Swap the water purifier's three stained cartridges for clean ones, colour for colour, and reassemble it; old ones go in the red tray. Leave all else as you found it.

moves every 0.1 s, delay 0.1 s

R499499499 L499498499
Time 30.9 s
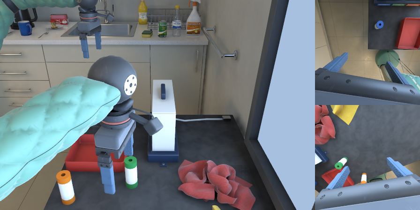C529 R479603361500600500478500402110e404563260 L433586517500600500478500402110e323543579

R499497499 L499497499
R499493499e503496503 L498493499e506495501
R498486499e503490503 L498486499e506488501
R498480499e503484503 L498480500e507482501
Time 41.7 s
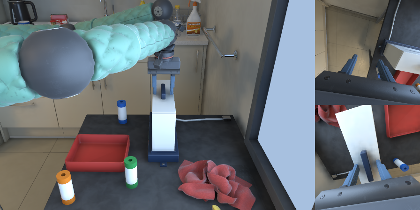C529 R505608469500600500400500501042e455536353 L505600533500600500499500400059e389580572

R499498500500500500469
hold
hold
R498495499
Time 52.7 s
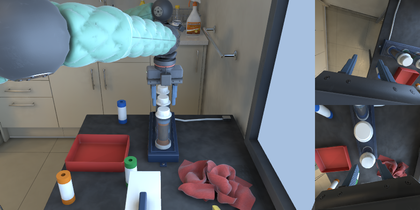C529 R505608448499600500600501509054e451521336 L505601532500600500499500400059e389580572

R498498498
hold
hold
R499499499
R499501499
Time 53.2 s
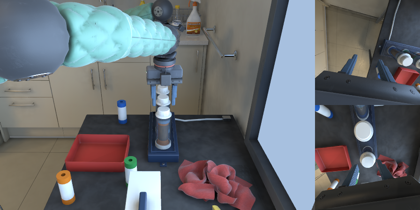C529 R505608447499600500600501509054e451520335 L505601533500600500499500400059e389580572

R499504499
R500508498
R500513498500500499500
R499514499
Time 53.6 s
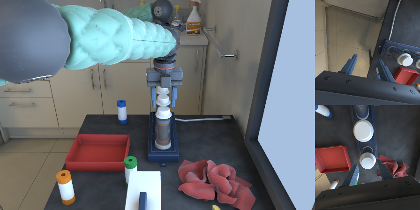C529 R505610447499600500600501509054e452522336 L505601533500600500499500400059e389580572

R499511499
R499506499
hold
hold
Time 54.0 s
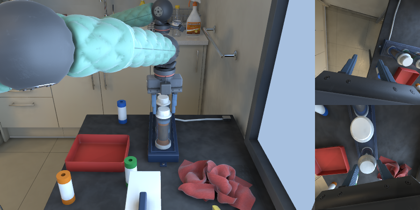C529 R505616447500600500600500509054e452524336 L505601533500600500499500400059e389580572

R499498498501500500460
R499498498501500500460
R499499499500500500460
R499499500500500500460
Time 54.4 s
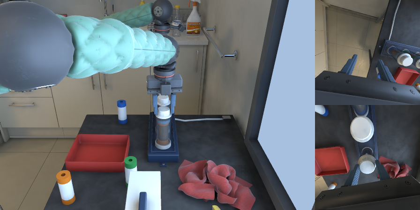C529 R505616447500600500600500509041e452524335 L505600533500600500500500400059e389580572

R499499500500496500500
R499498500500477500500
R499498499500456500500
R499498499500445500500
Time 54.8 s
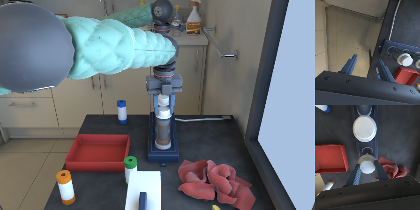C529 R505616447500600500597500523041e453525335 L505601532500600500499500400059e389581572

R499498499500444500500
R499498500500445500500
R498498499500444500500
R498498499500445500500e503516504
